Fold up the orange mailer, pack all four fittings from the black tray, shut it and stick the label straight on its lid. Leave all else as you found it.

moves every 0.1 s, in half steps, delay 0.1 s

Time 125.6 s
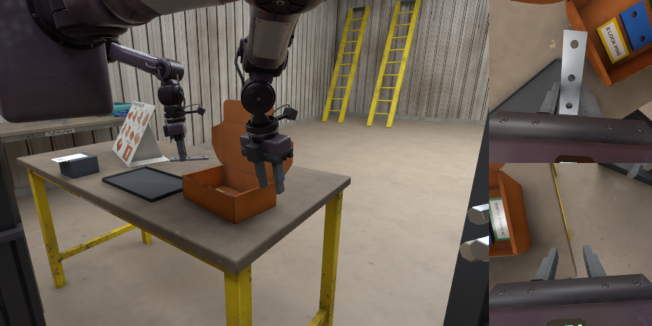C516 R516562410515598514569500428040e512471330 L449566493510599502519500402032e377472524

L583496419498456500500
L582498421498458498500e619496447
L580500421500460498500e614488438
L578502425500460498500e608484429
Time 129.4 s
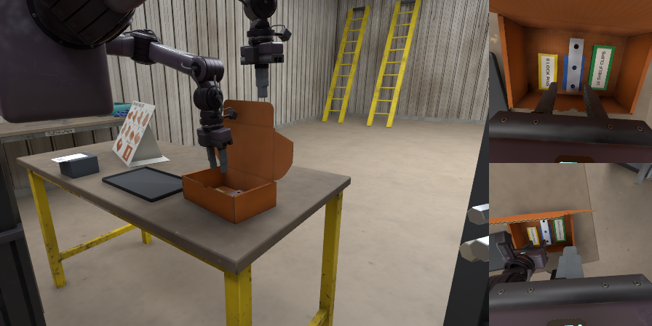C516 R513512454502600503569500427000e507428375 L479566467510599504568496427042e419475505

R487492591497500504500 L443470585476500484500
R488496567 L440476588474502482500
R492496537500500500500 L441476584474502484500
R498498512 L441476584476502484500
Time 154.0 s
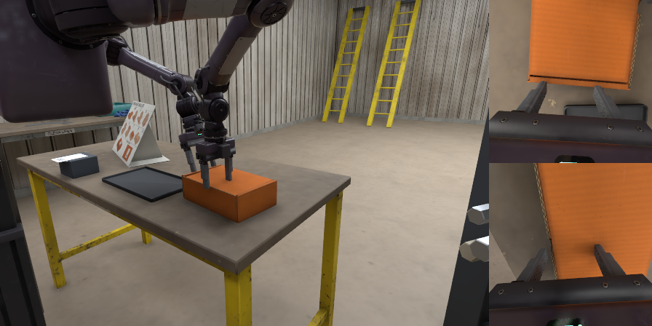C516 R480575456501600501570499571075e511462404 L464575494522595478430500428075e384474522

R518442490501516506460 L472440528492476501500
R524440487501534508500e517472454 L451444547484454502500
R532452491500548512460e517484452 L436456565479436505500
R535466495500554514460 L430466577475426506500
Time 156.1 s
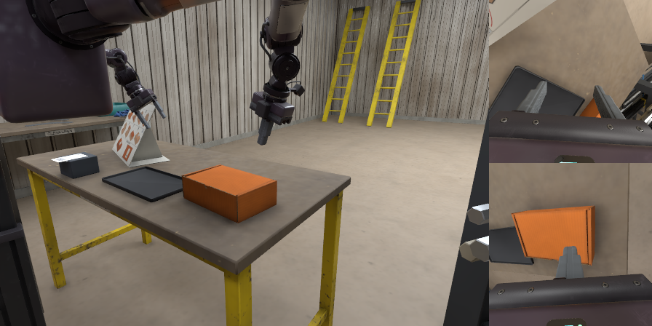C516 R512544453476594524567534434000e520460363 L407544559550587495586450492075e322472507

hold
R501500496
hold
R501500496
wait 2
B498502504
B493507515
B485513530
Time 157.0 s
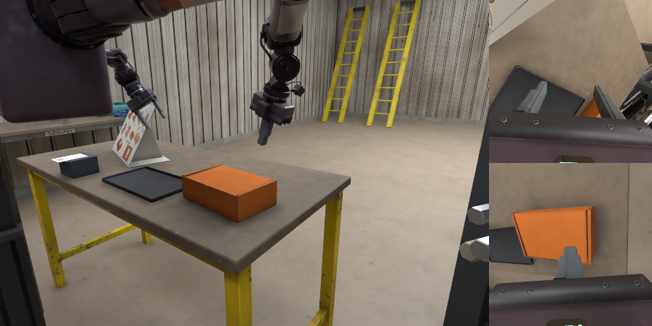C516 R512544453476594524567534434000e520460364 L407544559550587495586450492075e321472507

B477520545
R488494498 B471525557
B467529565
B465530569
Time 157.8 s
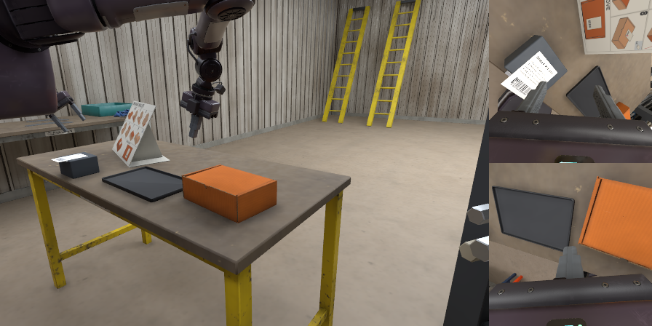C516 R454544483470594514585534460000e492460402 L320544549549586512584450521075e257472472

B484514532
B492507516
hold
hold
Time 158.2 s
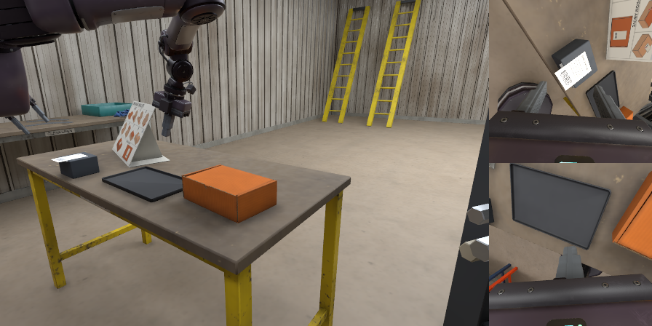C516 R435544488469594511589533469000e481460412 L294544539547586517581450529075e240472457

L502498498
hold
hold
hold
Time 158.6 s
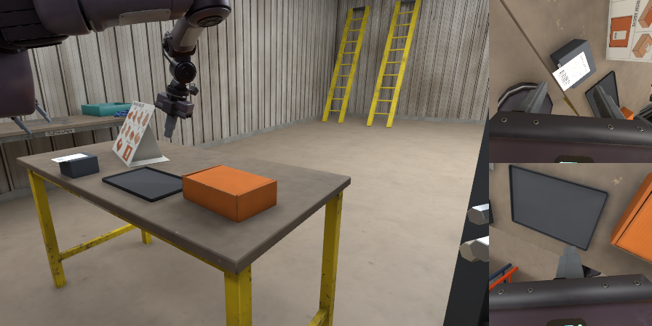C516 R437545489468594511589534469000e481460412 L296544540547587517582450529075e240472457

hold
hold
hold
L503500496500500498461
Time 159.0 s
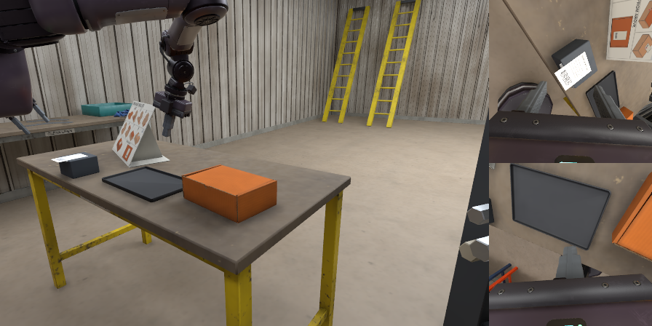C516 R436544489468594511589534469000e481460412 L295544540547587517581450530075e240472457

L501512492502500488500
L504528488505498477500
L506546485508496461500
L509556483509496451500
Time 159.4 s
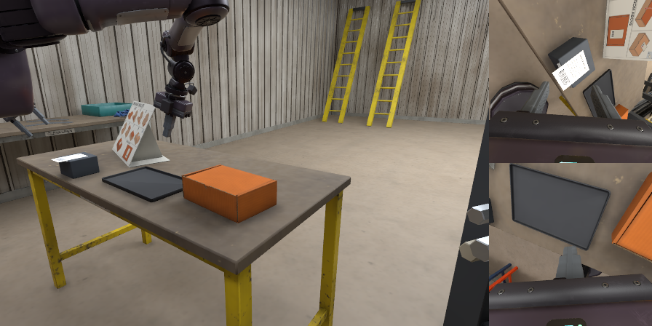C516 R436544489468594511589534469000e481460411 L296547539554582519577443529060e239472454

L507552483509496453500
L506544485508498461500
L506538487507498465500
L504534486507496467500
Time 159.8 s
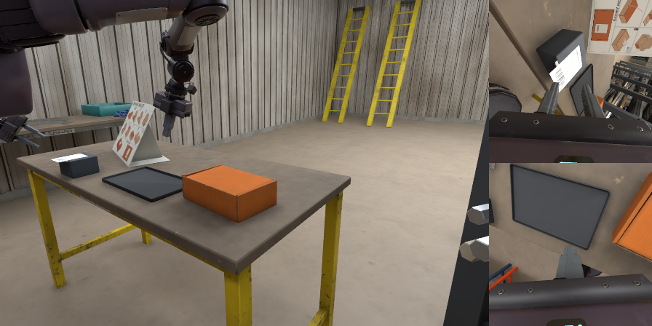C516 R436544489468594511589534469000e481460411 L297559536577559524553419527036e238473452

L502532486507496469500
L502528488506498473500
L504526488506498473500
L510526487506498473500
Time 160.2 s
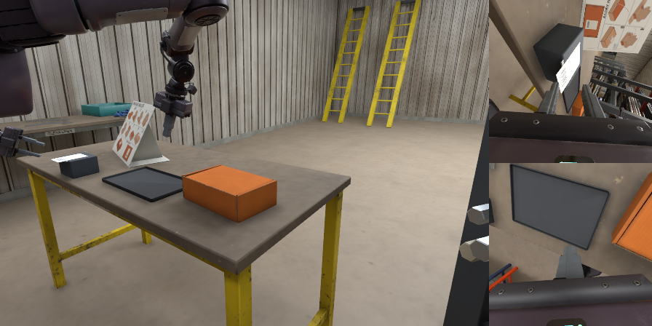C516 R436544489468594511589534469000e481460411 L298566534588538528533408523036e243478461

L530526490503500478500
L543522498502500484500
L544514506501498490500
L537508508
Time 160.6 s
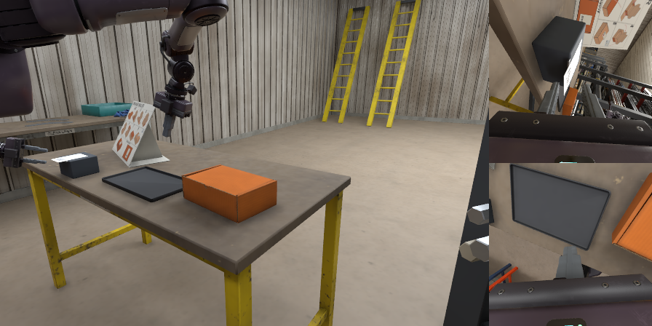C516 R436544489468594511589534469000e481460411 L303572533593523529518404521036e251493467

L531504509
L525504506
L514502502
hold
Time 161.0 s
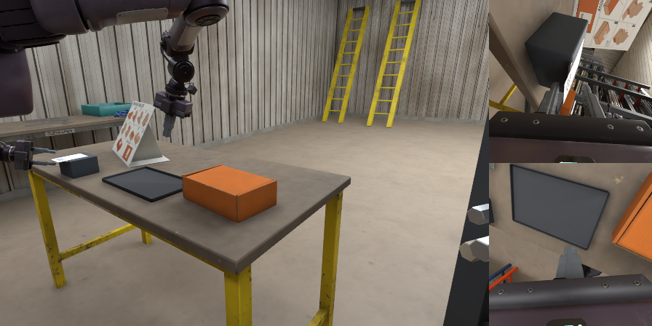C516 R436544489468594511589534469000e481460411 L310574535593522530516403521036e253496469

hold
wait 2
L503498496
L505496497
hold
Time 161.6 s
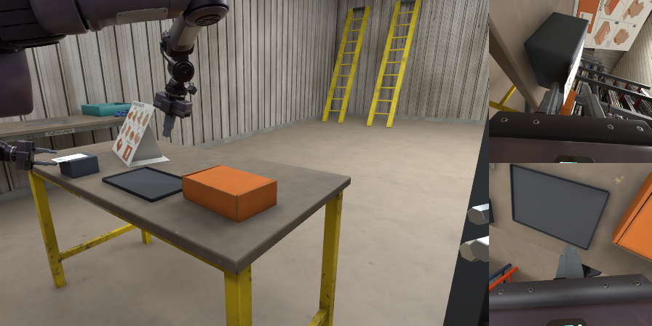C516 R436544489468594511589534469000e481460411 L310575536593522530516403521036e253496469

hold
L501498496502500500464
hold
hold
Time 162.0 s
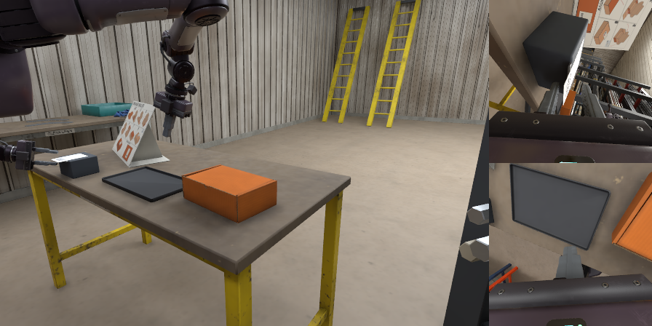C516 R436544489468594511589534469000e481460411 L310574535593522530516403520036e253496469

hold
hold
hold
hold
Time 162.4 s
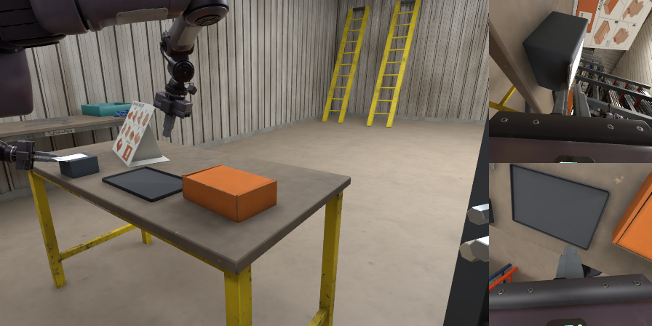C516 R436544489468594511589534469000e481460411 L310574535593522530516403520001e253496469

hold
hold
hold
L494484489
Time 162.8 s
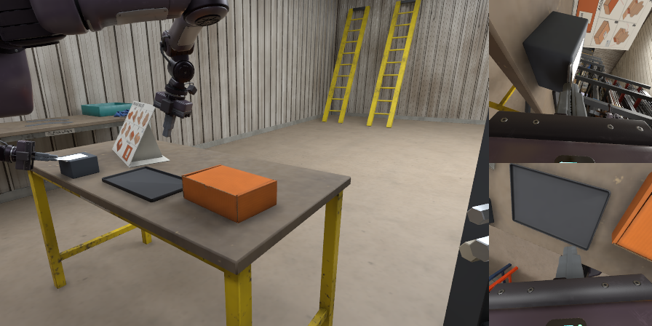C516 R436544489468594511589534469000e481460411 L310574535593522530516403520000e253496469

L487470480
L483460475
L485450478
L487436478498502502500
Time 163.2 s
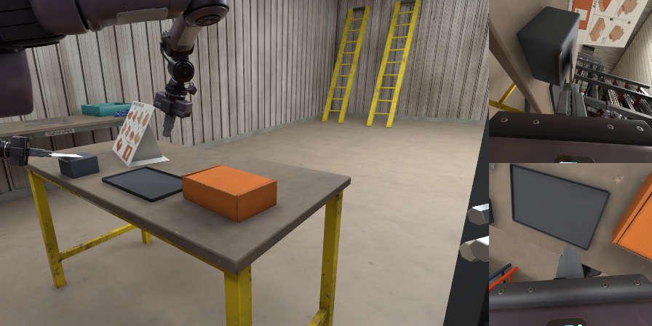C516 R436544489468594511589534469000e481460411 L308568532593522530516403520000e249489467

L494428475
L523432467497504504500
L556448460497504504500
L585470458498504502500
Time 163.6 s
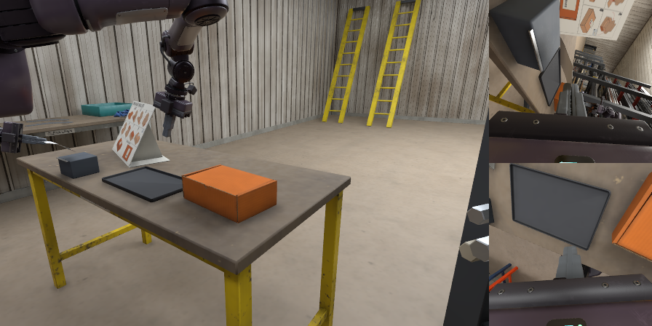C516 R436544489468594511589534469000e481460412 L310554526593524529518404522000e240476456

L601490458498502502500
L607498459498502502500
L607500459498502502500
L605498459
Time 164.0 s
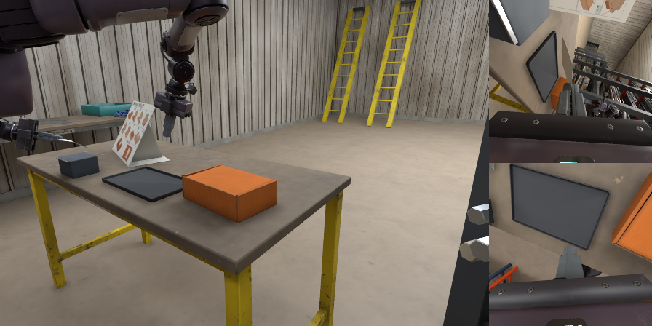C516 R436544489468594511589534469000e481460412 L332552518593525527519405523000e239474454

L605498457498502502500
L605498457
L607498459498502502500
L605498459
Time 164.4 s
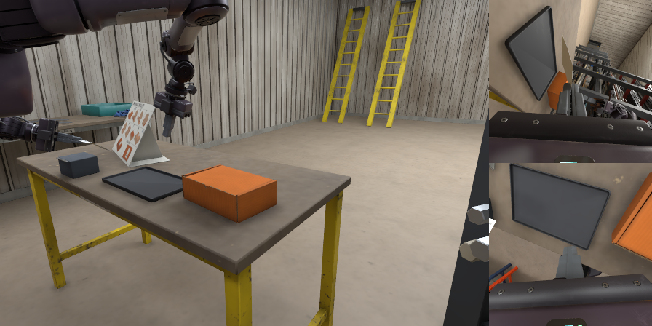C516 R436544489468594511589534469000e481460412 L355552509593527525521405524000e243479461

L605498457500500502500e548534556
L605498457498500502500e556534559
L605498459498502502500e566538558
L605500459
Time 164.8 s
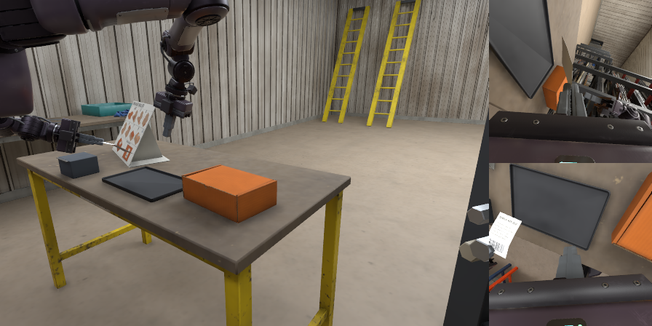C516 R436544489468594511589534469000e481460412 L379552501593528524522406525000e253486473

R503498496 L605498459500502502500
R518500488500504500500 L605498459498502502500
R540502478500506500500 L603498459498500502500e589540539
R562504467500510500500 L603498457498500502500e596536534
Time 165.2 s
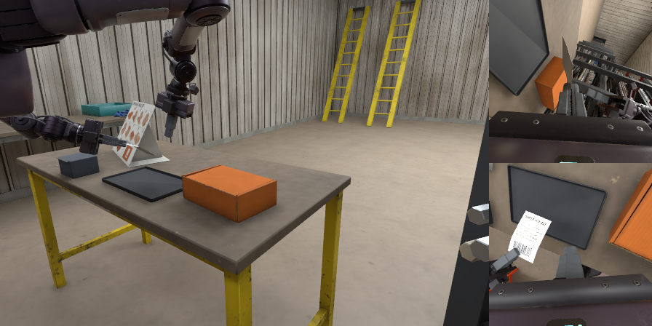C516 R439545487468594512588534468000e482460410 L403552493593529522523406526000e269495484

R577506461500514500500 L605498457500502502500
R585508456500514500500 L605500457500502502500
R588508454500514500500 L603498459498502502500
R585508456500514500500 L603498461e604524505
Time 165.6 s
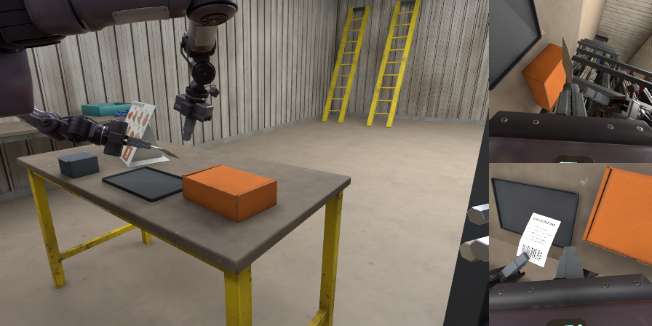C516 R456546479469594515585534459000e486462398 L426552484593531521525407527000e290504489

R583508458500514500500 L601498460498500502500
R585508456500516500500 L601498460498502502500
R585506456500516500500 L601498460498502502500
R583506456500514500500 L601498460e605512473
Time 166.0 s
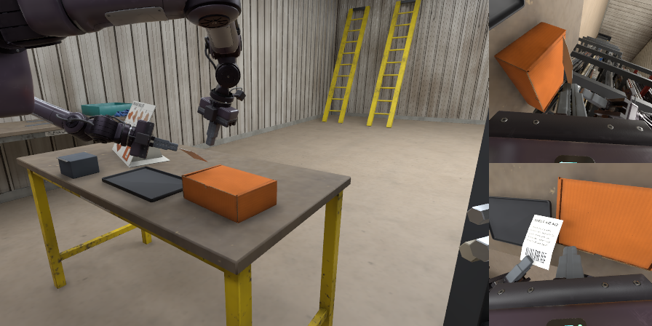C516 R473548471470594518580535451000e487465386 L447552477593532519526408528000e312509489

R583508456500514498500 L601498460500502502500
R585508458500514498500 L597498462498502502500
R585506458498514500500 L588498464
R581506457498514500500e501498496 L567500471500500502500
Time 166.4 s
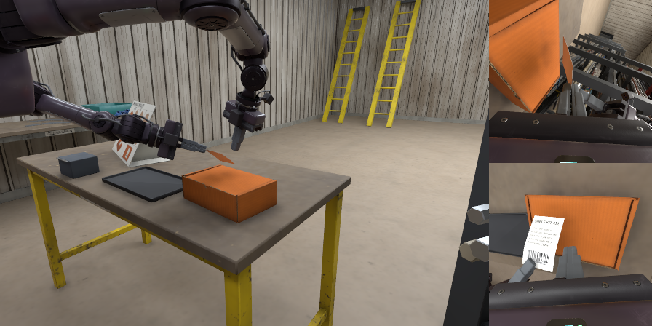C516 R495551461473594522574535442000e488467378 L473552467593533517528408529000e334512482

R574506462500514498500e498496502 L545498482500500502500
R557502470500510498500 L519498493
R538500477500508500500
R518500488
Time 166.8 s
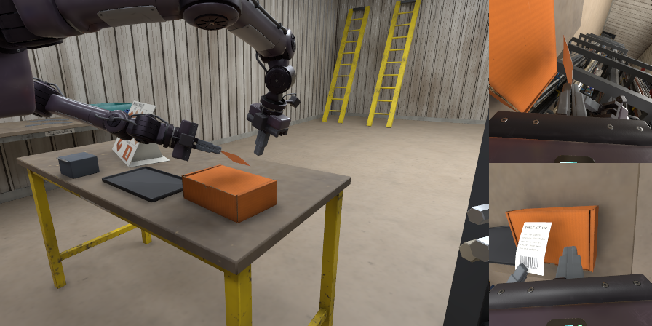C516 R511552454475594524568535435000e487467376 L482552464592534517528409529000e345512475

hold
hold
hold
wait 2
R494496501 L494500499
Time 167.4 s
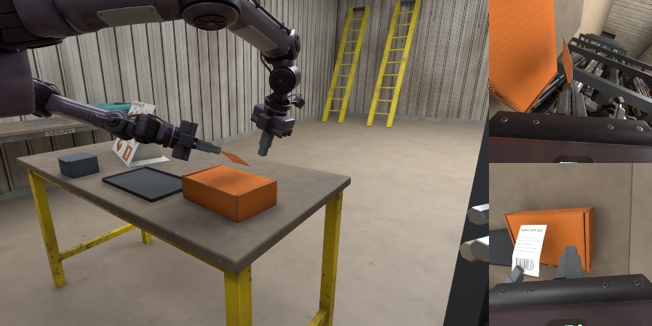C516 R513552453475594524567535435000e487467377 L482552464592534517528409529000e345512475

R492496501
hold
L496498499
hold
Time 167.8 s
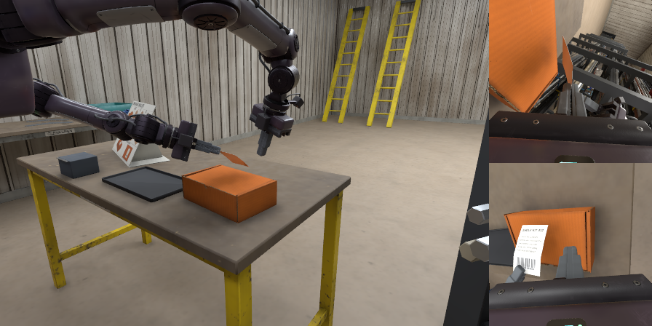C516 R512552453475594524567535435000e487467376 L481552465592534517528409529000e345512475

hold
R489504508 L501510496
R477514521 L505528491
R467522534 L506538489497498504500
R464526541 L502536488493498507500
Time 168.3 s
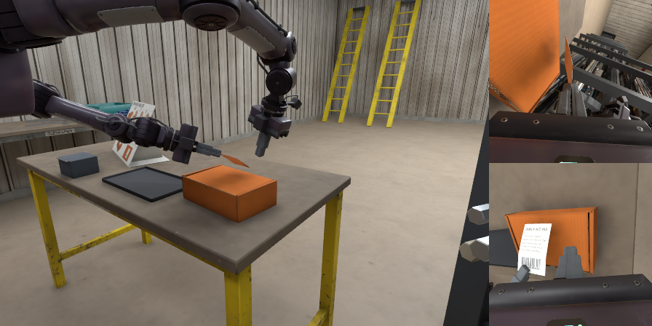C516 R510554455475594524567535434000e488467378 L482556464592534517528409529000e346513474

R462528541 L496532487488498512500
R460528541 L490528488481500519500
R460526541 L489528490476500523500
R462528541 L491530495476500523500
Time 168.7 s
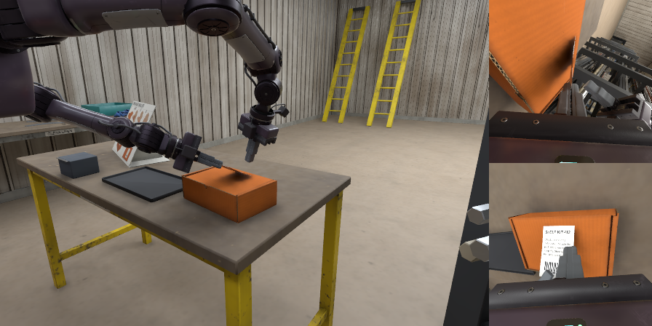C516 R502560465475594524567535434000e488469384 L482563461588545515537415538000e347515471

R466532535 L493526495481500519500
R476536525 L496520497486500516500
R486534512 L496510497491500509500
R492530503 L496500497497500504500
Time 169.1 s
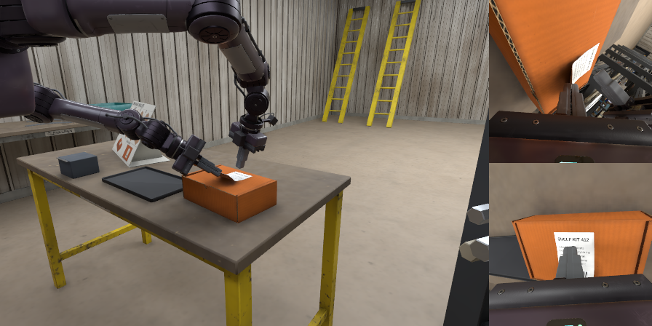C516 R495568472475594524567534434000e487471391 L481570461581559507548428550000e350515468

R496524499
R498518498
R498510500
hold
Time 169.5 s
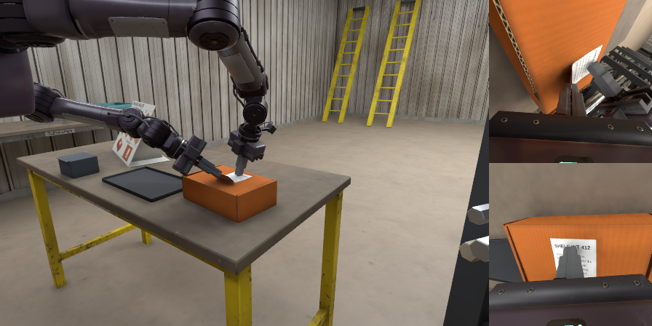C516 R495574473475594524567535435000e487473393 L481570461580560506549429551000e350515468

hold
R498506498 L498498500500500500515e506492503
Re501500510 L498496500
L498492500
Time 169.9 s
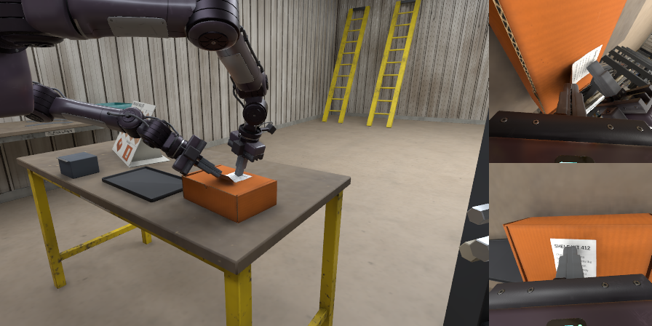C516 R495574473475594524567535435000e487473393 L481570461580560506549429551000e351514469

L498488500
R496506497
L494496497
L484488498
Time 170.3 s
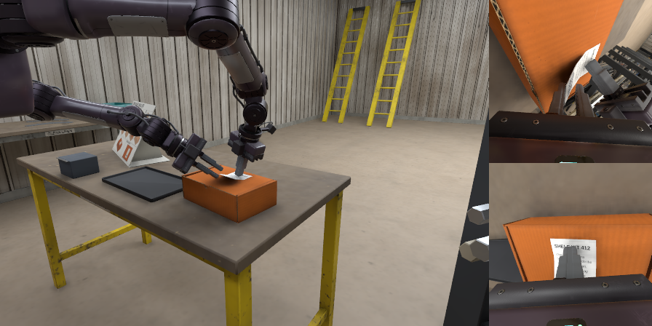C516 R495574473475594524567535435000e487473393 L481569461580560506549429551015e351514469

L474476500
L467470501
R496504497498500498500 L466466499
R496494497495500495500 L464458497
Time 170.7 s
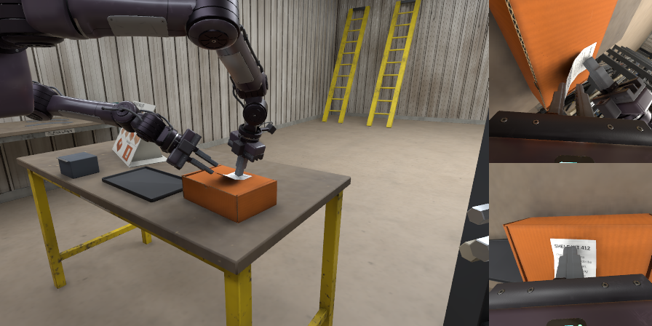C516 R495574473475594524567535435000e487473393 L477564460580560506549429551015e346514473

R493484495491500493500 L462446496
R473482476489500490500 L458436496
R458490457488500488500 L454430495
R465502463490500488500 L454428493
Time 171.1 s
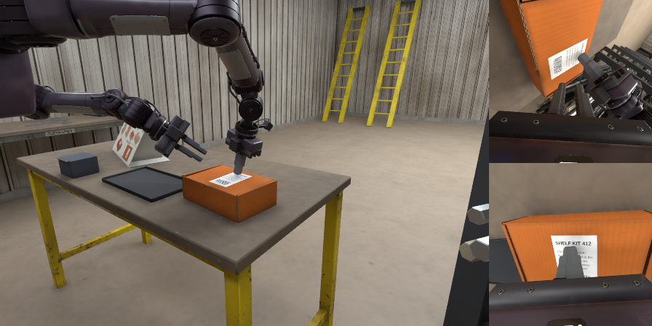C516 R493572471480596519569527433000e487471393 L469554460580560506549429551015e338514478

R481514481492500489500 L460432494
R493518493 L470448500e490486515
R498514500 L480464501
R498496500498500500500 L488480498
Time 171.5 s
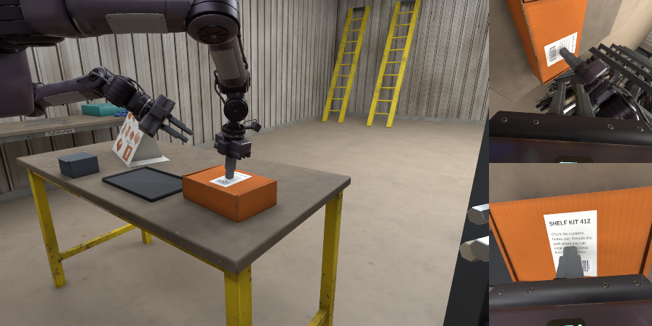C516 R488574466487598513571518431000e487471391 L460540459580560507549429551015e333512482

R495482495
R475480476 L498498500
R458486457
R463502464
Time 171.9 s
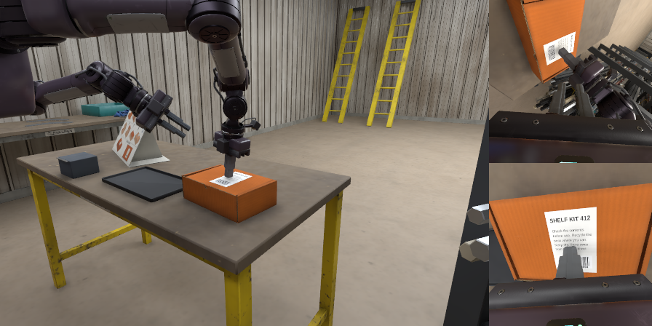C516 R486572464488599512571517431000e488470389 L459537459580560506549429551015e333511483

R481516481
R493520495e500498512
R498512500
R498494502
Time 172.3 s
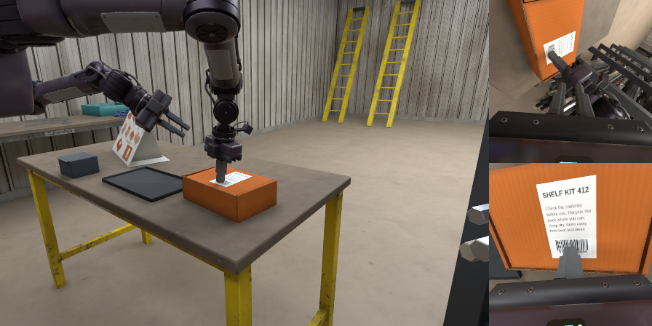C516 R481575459488598512570517431000e488471385 L459537459580560506549429551015e333511483

R498482502
R498484500
hold
R496496497
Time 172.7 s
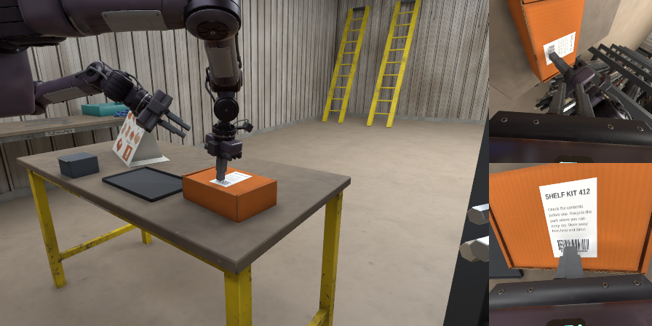C516 R482573459487598512570517431000e488470384 L459537459580560506549429551015e333511483

hold
R498494500500500500540 L498498500500500500540
R498478500500500500540 L498498500500500500540
R500460498500500500540 L498498498500500500540
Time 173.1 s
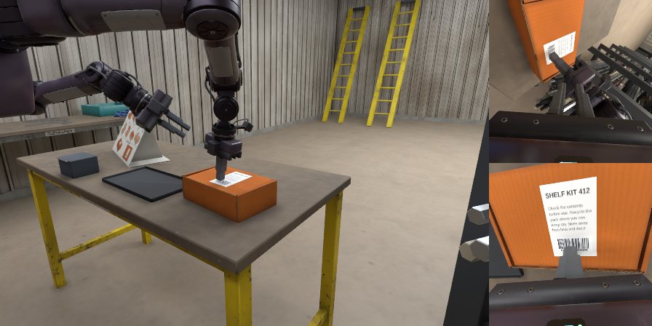C516 R481572459487598512570517431000e488470384 L459537459580560506549429551015e333511483

R513446494500500500540 L496498497500500500540
R530438490500500500540 L496498497500500500540
R551442485500500500540 L496498499500500500530
R567452482500500500540
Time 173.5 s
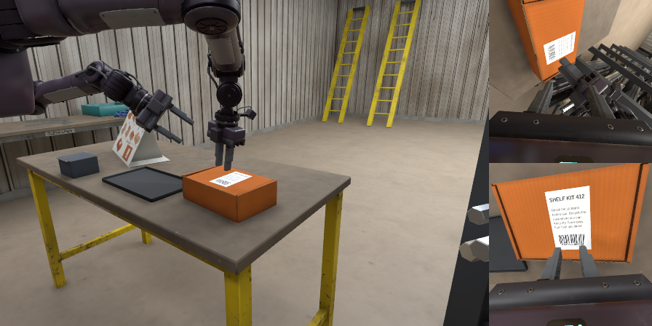C516 R485561458487598512570518431035e488468380 L459537459580560506549429551055e333511483

R576456479500500500530
R576456479
R572458480
R563462483
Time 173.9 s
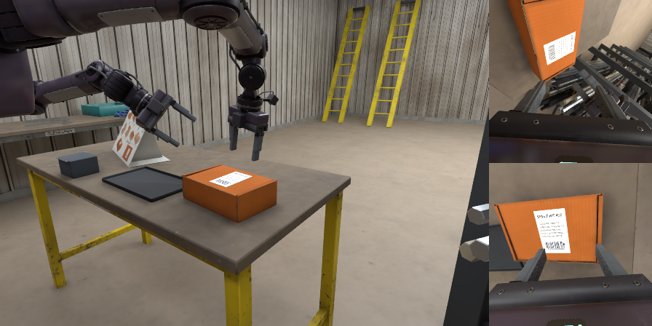C516 R502552454487598513571518431079e487467377 L459537459579560506549430551080e333511483

R548470487
R534478491
R517488494
R503494496
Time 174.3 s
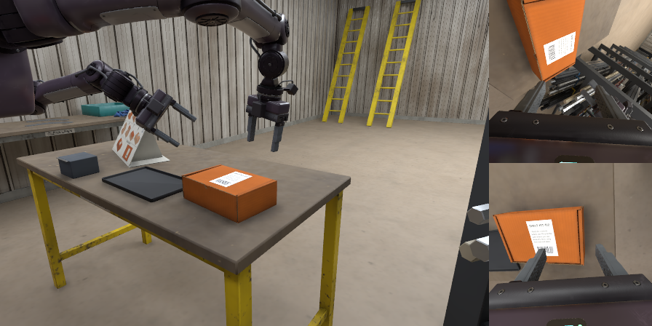C516 R513545452487598513571518431079e487465379 L459537459580560506549430551080e333511483

hold
hold
hold
hold
